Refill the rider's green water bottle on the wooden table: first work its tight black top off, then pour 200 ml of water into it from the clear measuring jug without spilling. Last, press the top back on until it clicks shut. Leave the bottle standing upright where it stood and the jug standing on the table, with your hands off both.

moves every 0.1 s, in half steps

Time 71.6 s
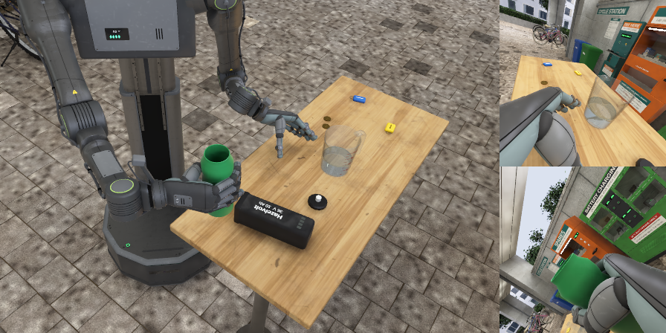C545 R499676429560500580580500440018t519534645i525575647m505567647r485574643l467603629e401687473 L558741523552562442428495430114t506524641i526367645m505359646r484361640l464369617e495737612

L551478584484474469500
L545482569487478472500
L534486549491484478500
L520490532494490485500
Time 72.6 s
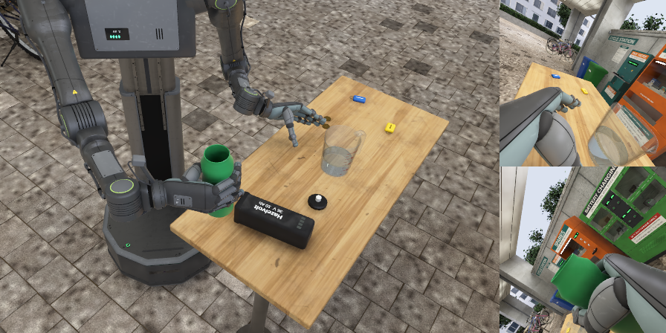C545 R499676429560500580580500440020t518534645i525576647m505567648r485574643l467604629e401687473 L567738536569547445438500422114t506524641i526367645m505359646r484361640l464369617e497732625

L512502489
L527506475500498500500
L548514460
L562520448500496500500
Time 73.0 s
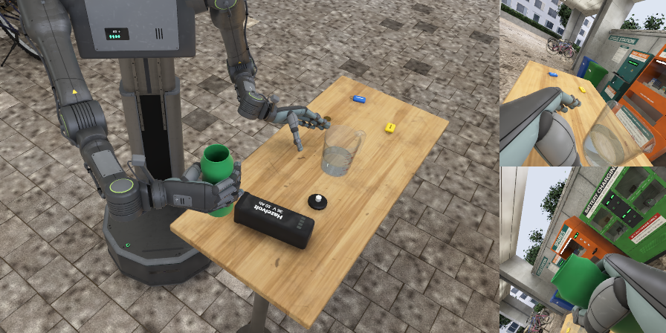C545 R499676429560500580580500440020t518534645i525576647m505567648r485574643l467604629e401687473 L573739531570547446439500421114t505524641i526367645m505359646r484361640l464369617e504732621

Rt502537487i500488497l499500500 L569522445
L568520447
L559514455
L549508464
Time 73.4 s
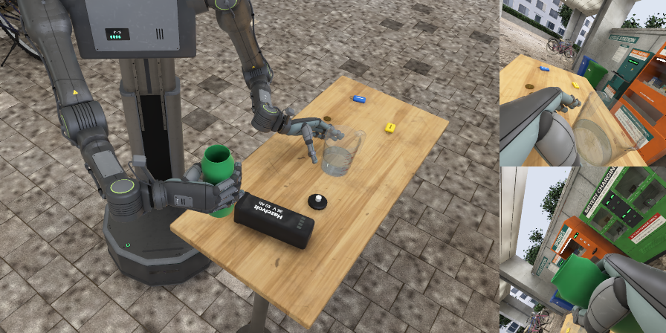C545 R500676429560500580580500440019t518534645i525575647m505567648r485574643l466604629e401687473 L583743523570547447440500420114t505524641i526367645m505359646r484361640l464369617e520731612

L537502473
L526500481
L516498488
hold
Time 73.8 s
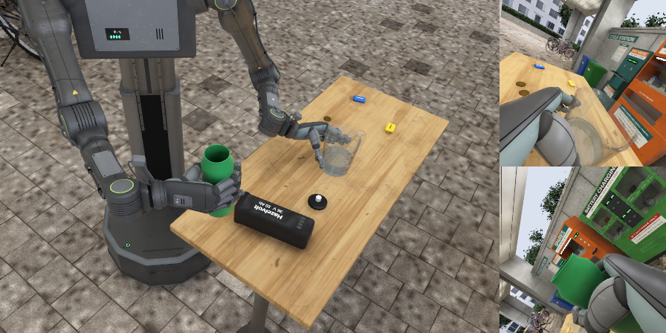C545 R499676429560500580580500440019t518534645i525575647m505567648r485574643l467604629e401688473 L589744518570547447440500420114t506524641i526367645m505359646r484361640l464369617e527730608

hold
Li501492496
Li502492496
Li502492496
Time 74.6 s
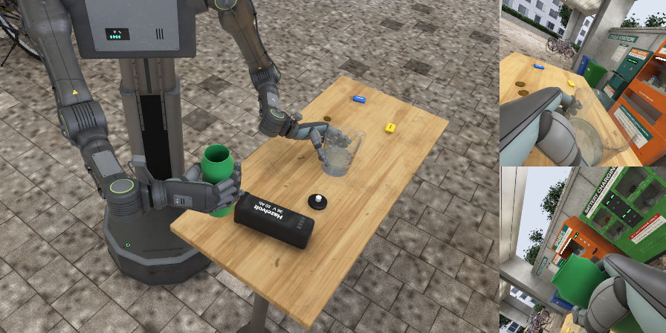C545 R499676429560500580580500440019t518534645i525575647m505567648r485574643l467604629e401687473 L589744518570547447440500420114t515510646i526375648m505380649r485379645l466380624e527730608

Lt503497502m500504500r500505500l501502501
L499498502498500500500m500504500l500504502
Li500502501m500504499r500504500
Lt501485503i500511503m500501500
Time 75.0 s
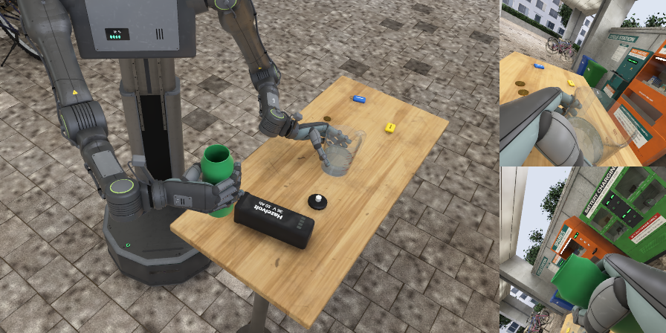C545 R499676429560500580580500440019t518534645i525575647m505567648r485574643l467604629e401687473 L589744518570547447440500420114t517512647i525373647m505382649r485384645l467383626e527730608

Lt502465504i499522505m500506501r500502500
Lt503445500i499532505m500512500
Rt503536487m500492496r501495499l501499500 Lt504442498i499532504m500515500
Lm500516500r500507501
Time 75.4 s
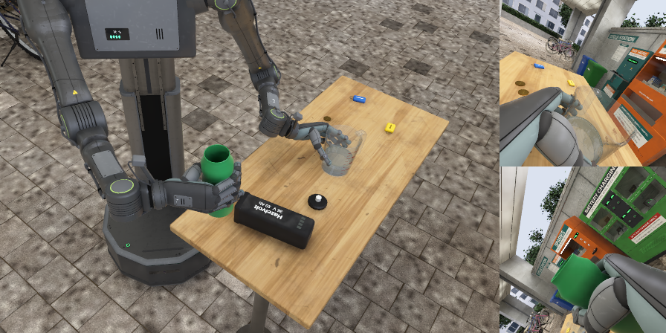C545 R499676429560500580580500440019t518534645i525575647m505567647r485574643l467604629e401687473 L589744518570547447440500420107t516503648i525377648m505381649r485384645l466384626e527730608

L497496503t504449498i499532505m500517500r500509501
Lm500518500
hold
hold
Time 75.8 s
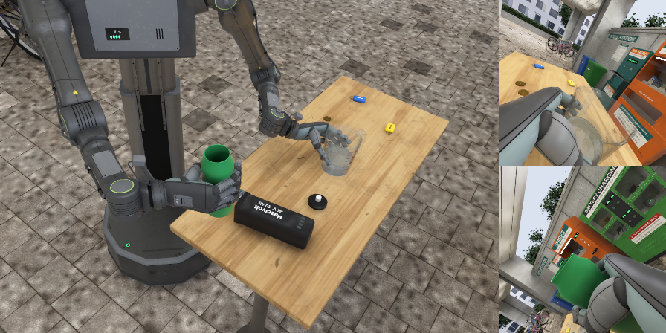C545 R499676429560500580580500440018t519535645i525575647m505567647r485574643l467604629e401687473 L589744518570547447439500420107t517504648i525376648m504381649r485385645l466384626e527730608

L499490502
L498480500
L495462497500502498500
L491446488499504496500
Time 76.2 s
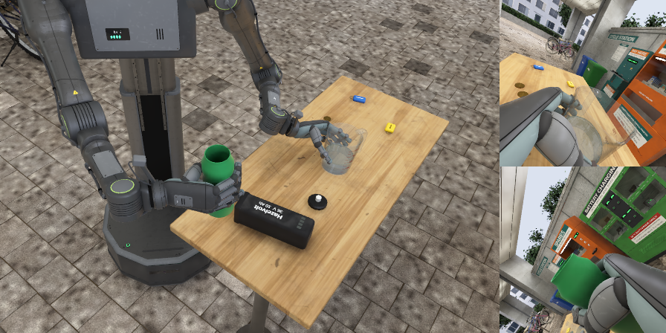C545 R500676429560500580580500440018t519535645i525575647m505567647r485574643l467604629e401687473 L589741518570547446439500421107t517504648i524376648m504381649r484385645l466384626e528730608

Rm501493498l500499500 L480432470501510494500t502449498i500533505
L473428449500514490500
L465426430501518485500
L460426417500520482500
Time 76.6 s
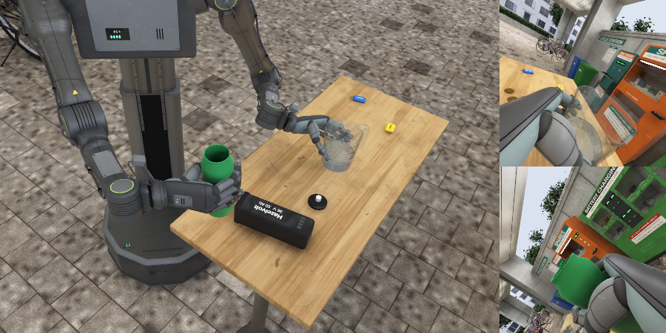C545 R499676429560500580580500440019t519535645i525575647m505567647r486574643l467603629e401688473 L585729508568543441433504426107t516504648i525376648m504381649r484385645l466384626e528731602

L454426412500522482500
L454424410500522482500
L452424413500522482500
L452424413499522480500
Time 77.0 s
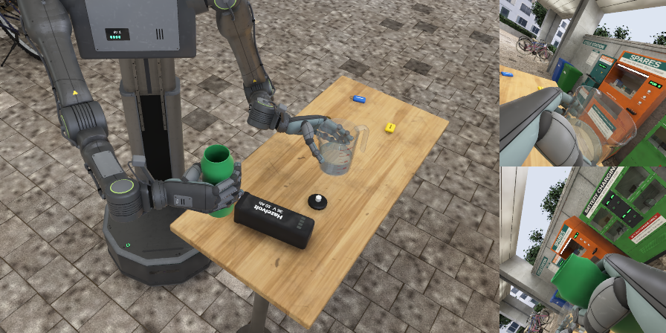C545 R499676429560500580580500440019t519535645i525575647m505567647r486574643l467603629e401688473 L577717492564537433425512435107t515504648i525376648m504381649r484385645l466384626e522736590

L452424413499522480500
L452426413497522480500
L450426411500522482500
L450426411500522482500
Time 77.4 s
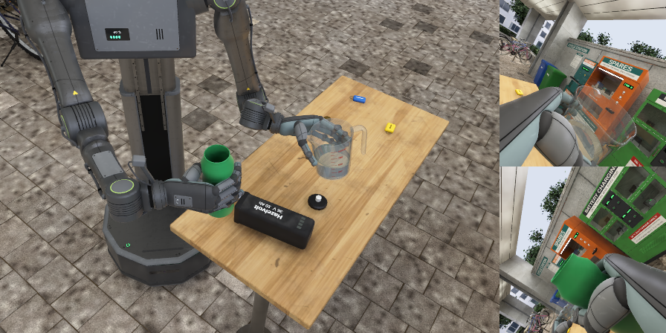C545 R499676429560500580580500440019t519535645i525575647m505567647r486574643l467603629e401688473 L569705476559530425419521445107t515504648i525376648m504381649r484385645l466384626e515739577

L451424413500522482500
L451424413499522480500
L449424414499520480500
L447426414499520480500
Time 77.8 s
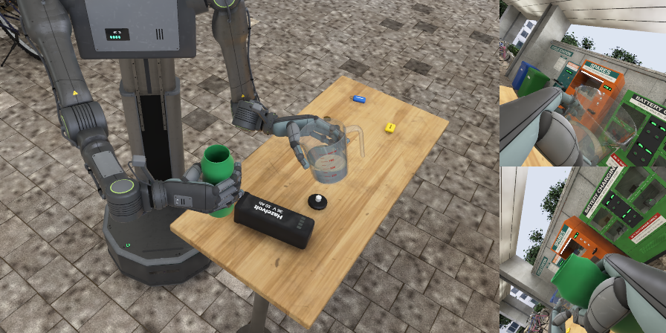C545 R500676429560500580580500440019t519535645i525575647m505567647r486574643l467603629e401688473 L561692460552525418416530455107t515504648i525376648m504381649r484385645l466384626e510739563

L447426414500520482500
L447426416500522482500
L447424416499522480500
L447424416499520480500
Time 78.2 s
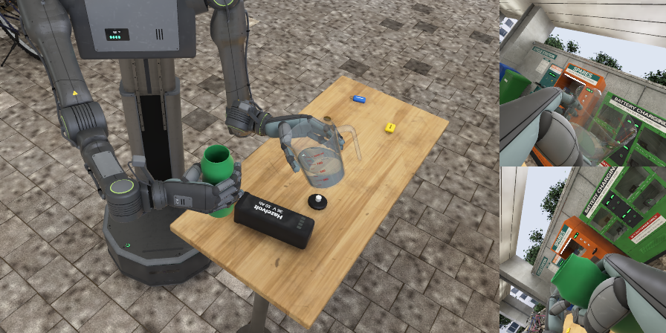C545 R499676429560500580580500440019t519535645i525575647m505567647r486574643l467603629e401688473 L553682447545520413415539464107t515504648i525376648m504381649r484385645l466384626e506738549

L445424416499520480500
L445424414499520480500
L443426415500520482500
L443426417500520482500
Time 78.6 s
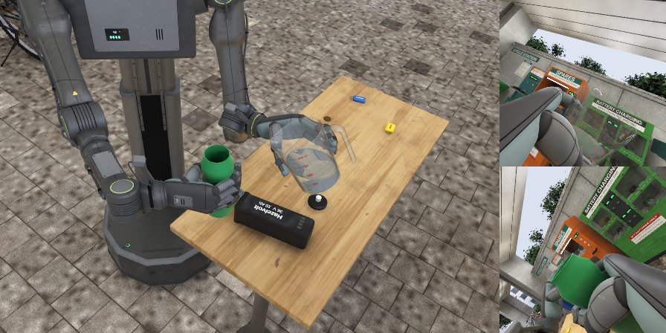C545 R499676429560500580580500440019t519535645i525575647m505567647r486574643l467603629e401688473 L543668429536515408417549475107t515504648i525376648m504382649r484385645l466384626e503734536

L443426417501520479500
L443424417501520479500
L442426421499520480500
L442430428500518482500
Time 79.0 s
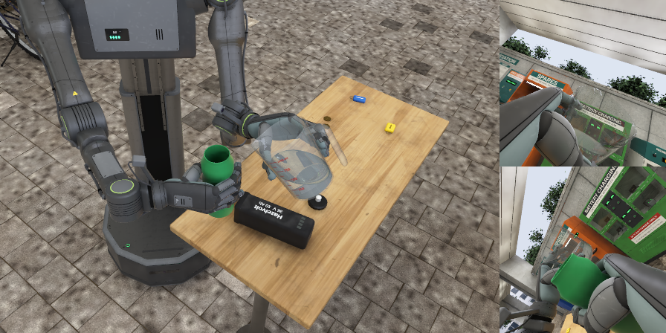C545 R499676429560500580580500440019t519535645i525575647m505567647r486574643l467603629e401688473 L533656414527512405421559485107t515504648i525377648m504382649r484385645l466384626e502728523

L440442446499516486500
L437456470499512488500
L437474494
L441484512
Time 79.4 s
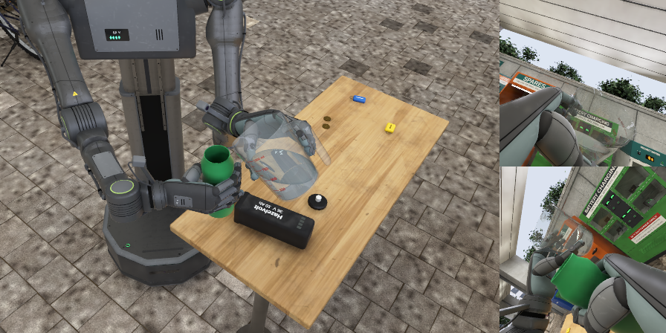C545 R499676429560500580580500440019t519535645i525575647m505567647r486574643l467603629e401688473 L523650409522511403424564490107t515504648i525377648m504382649r484385645l466384626e496725516

L453490517
L464494515
L480496509
hold
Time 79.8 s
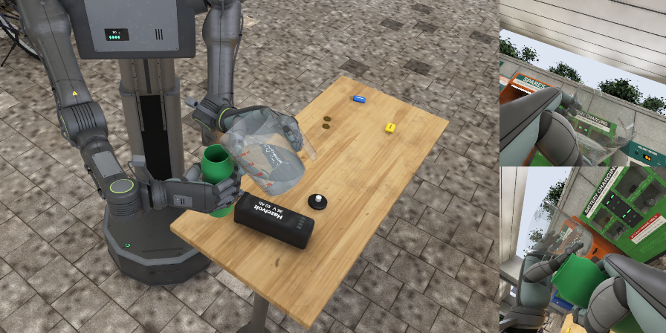C545 R499676429560500580580500440019t519535645i525575647m505567647r486574643l467603629e401688473 L517649411522511403424564490107t515504648i525377648m504382649r484385645l466384626e488725517

hold
hold
hold
hold
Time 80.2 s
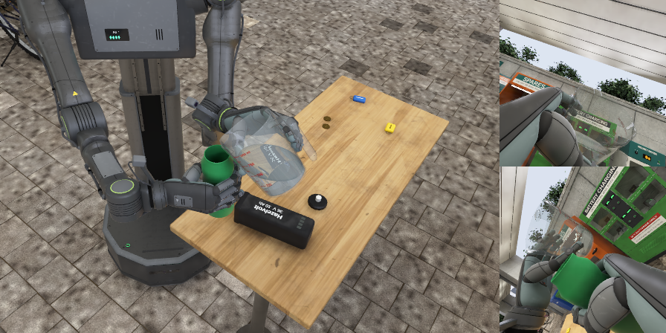C545 R500676429560500580580500440019t519535645i525575647m505567647r486574643l467603629e401688473 L517649411522511403424564490107t515504648i525377648m504382649r484385645l466384626e488726517

hold
hold
L495496505
hold
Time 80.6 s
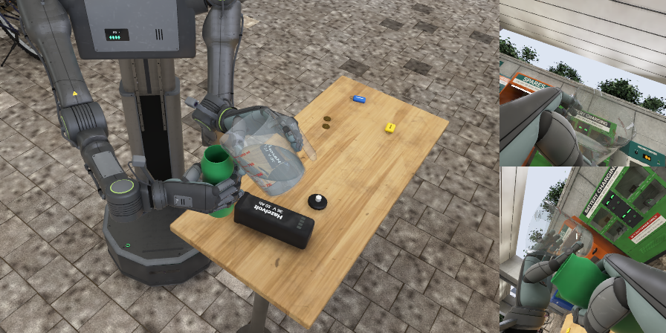C545 R499676429560500580580500440019t519535645i525575647m505567647r486574643l467603629e401688473 L517649411522511403424564490107t515504648i525377648m504382649r484385645l466384626e488726517

hold
hold
hold
hold
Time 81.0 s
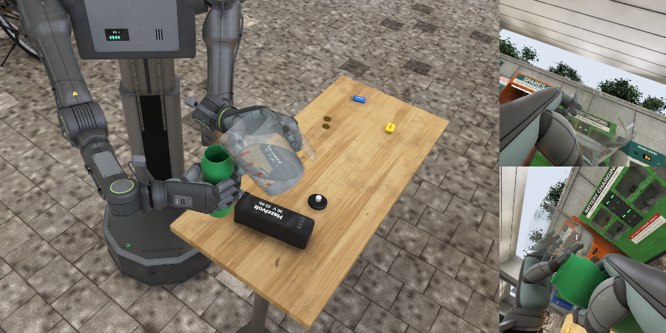C545 R499676429560500580580500440019t519535645i525575647m505567647r486574643l467603629e401688473 L517649411522511403424564490107t515504648i525377648m504382649r484385645l466384626e487726517

hold
Lt503450498i499532504m501517500r502508501
hold
hold
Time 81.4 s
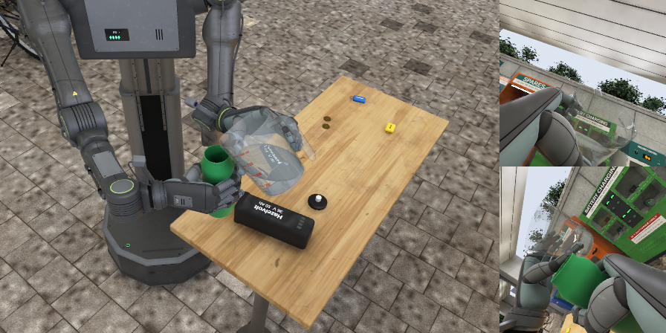C545 R499676429560500580580500440019t519535645i525575647m505567647r486574643l467603629e401688473 L517649411522511403424564490107t515505647i524379648m504382649r485386645l466384626e487726517

Li499529504
L499494504499500496500
L503496503496500491500
L505500505495500487500
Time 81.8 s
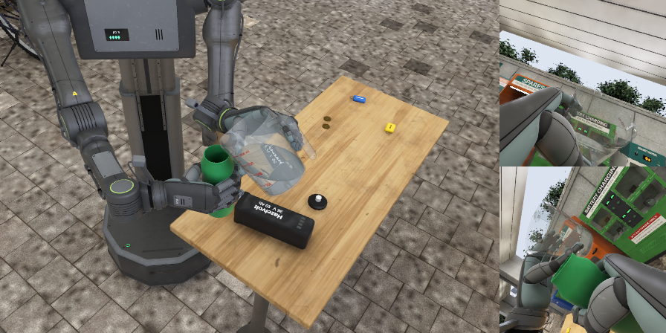C545 R499676429560500580580500440019t519535645i525575647m505567647r486574643l467603629e401688473 L518649411522509403426566489107t515505647i524379648m504382649r485386645l466384626e488726518

L503502503494500483500
L499500504494500483500
L495500505492500483500
L495500503492500485500
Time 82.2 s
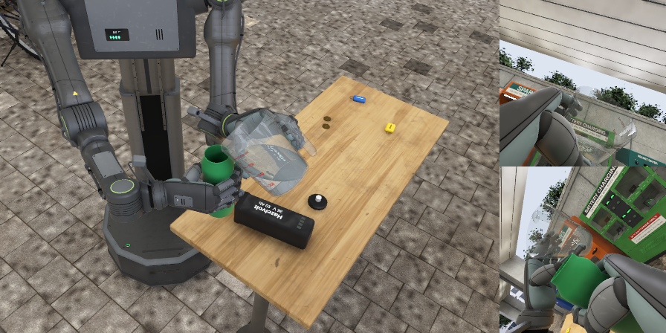C545 R500676429560500580580500440019t519535645i525575647m505567647r486574643l467603629e401688473 L518650411523504403432572487107t515505647i524379648m504383649r485386645l466384626e490728521

L495500503494500485500
L495496503494500485500
L495496503494500483500
L495496503494502485500
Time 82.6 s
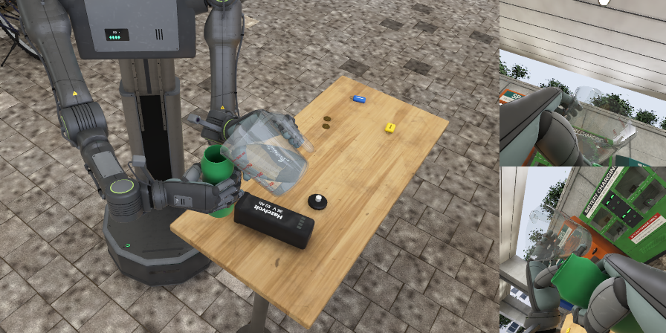C545 R499676429560500580580500440019t519535645i525575647m505567647r486574643l467603629e401688473 L518650411523498403439578484107t515505647i524379648m504383649r485386645l466384626e491729523

L495496503495502489500
L497494505
L497492505497500495500
Lt504449498i500528504r501507500
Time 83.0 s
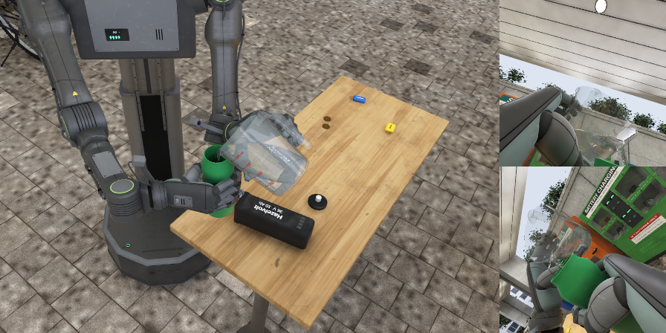C545 R499676429560500580580500440019t519535645i525575647m505567647r486574643l467603629e401688473 L518650411523496403442580483107t515505647i524379648m504383649r485386645l466384626e493729524

L495492503497500495500
L495492503
L495492503499500494500
L495490503499500494500r500506501
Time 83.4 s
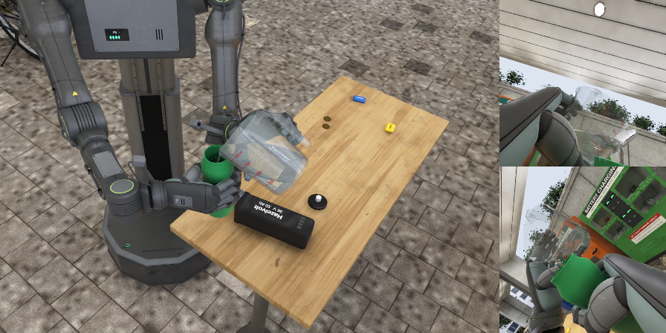C545 R499676429560500580580500440019t519535645i525575647m505567647r486574643l467603629e401688473 L518649411523494403444581482107t516505647i525379648m504383649r485386645l466384626e493730524

hold
L497492503497500497500
L497492503497500495500r501508501
L497492503
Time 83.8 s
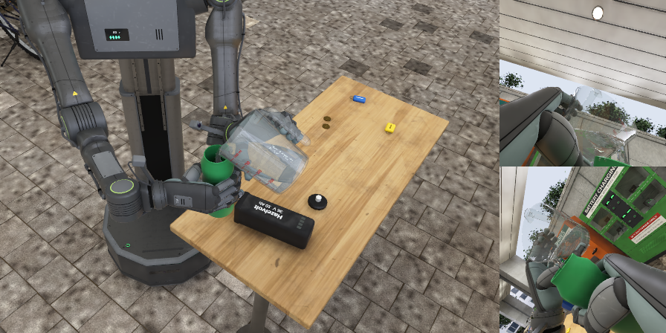C545 R499676429560500580580500440019t519535645i525575647m505567647r486574643l467603629e401688473 L518649411522493403446582481107t516505647i525379648m504383649r485386645l466384626e494729524

L495492505499500494500
L495492505
L495490505497500495500
L495490503497500495500
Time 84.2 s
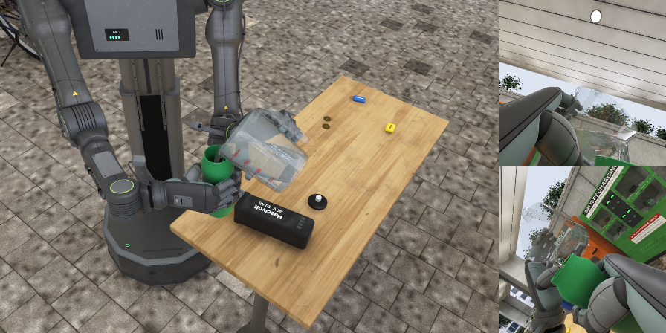C545 R499676429560500580580500440019t519535645i525575647m505567647r486574643l467603629e401688473 L517648411522491403448583481107t516505647i525379648m504383649r485386645l466384626e495730525

L497492503497500495500
L497492503499500494500
L497492503
L495492503499500496500
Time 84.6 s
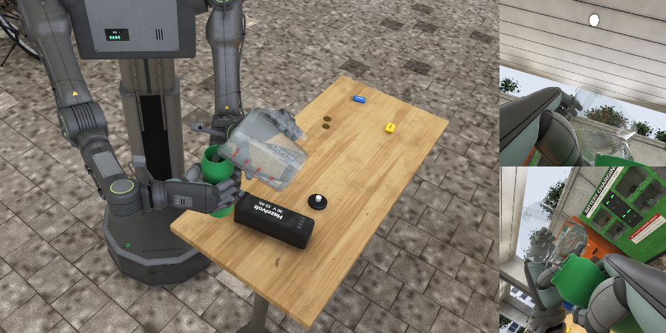C545 R499676429560500580580500440019t519535645i525575647m505567647r486574643l467603629e401688473 L517648411522490403451585480107t516505647i525379648m504383649r485386645l466384626e496730525

hold
hold
hold
hold
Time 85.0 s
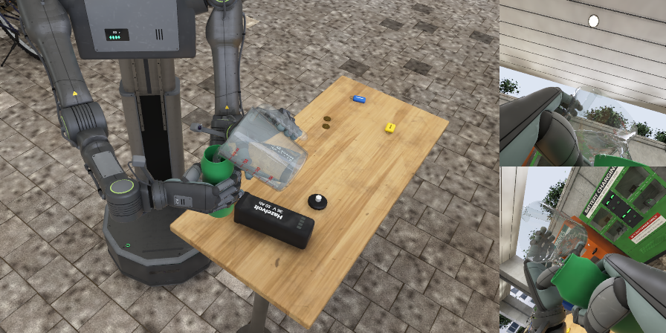C545 R499676429560500580580500440019t519535645i525575647m505567647r486574643l467603629e401688473 L517648411522489403451585479107t516505647i525379648m504383649r485386645l466384626e496730525

hold
L497494505
hold
Rt503536488i500489498m500493498r500494498l500499500
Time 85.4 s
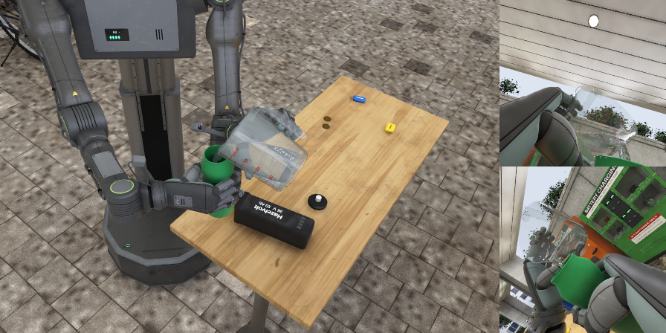C545 R499676429560500580580500440019t519535645i525575647m505567647r486574643l467603629e401688473 L517647411522489403451585479107t516505647i525379648m504383649r485386645l466384626e496730525

hold
hold
hold
Ri499488497r500495499l500498500
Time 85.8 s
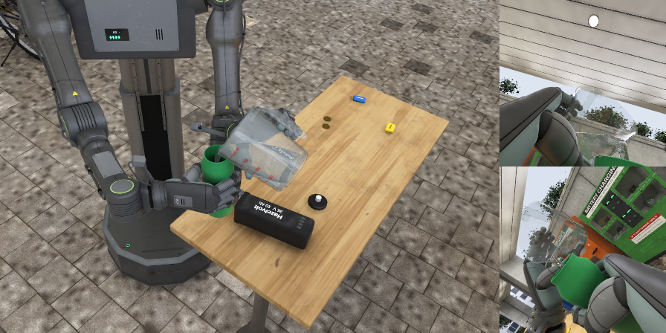C545 R499676429560500580580500440020t519534645i525576648m505567648r485574643l468602629e401688473 L517647411522489403451585479107t516505647i525379648m504383649r485386645l466384626e496730525

hold
hold
L497494503498500499500
Rl500498500 L497494503497500497500
